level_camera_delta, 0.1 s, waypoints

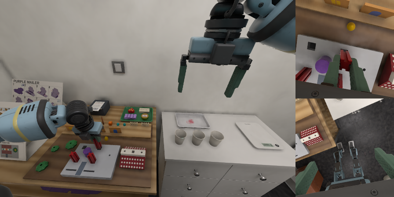R 150 138 259, 0 100 0, 98 0 -21, 110. L -260 470 352, 1 98 18, 100 0 -6, 19. Base. Camera 580, 0 54 84, 100 0 0

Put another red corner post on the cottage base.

R500500500 L499510501500500500493 B500500500
